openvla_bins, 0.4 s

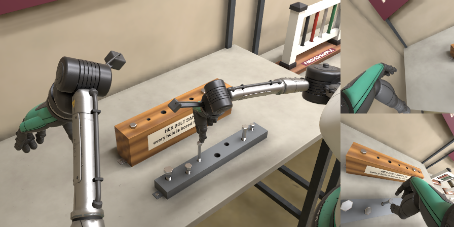R 86 58 1099, 2 80 59, -15 -58 80, 14, tips 15 26 124, 15 67 126, 7 43 74, -10 40 66, -21 39 59. L -205 68 722, 2 80 60, 88 28 -39, 96, tips 15 12 123, 21 -106 124, 4 -106 125, -13 -107 122, -28 -104 102. Base. Camera 837, -1 -80 -60

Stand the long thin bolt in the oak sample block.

128 140 138 128 128 128 36 128 128 128 128 128 128 128 128 128 128 128 128 128 128 128 128 128 128 128 128 128 255 128 128 128 128 128 128 128 128 128 128 128 128 128 128 128 128 128 128
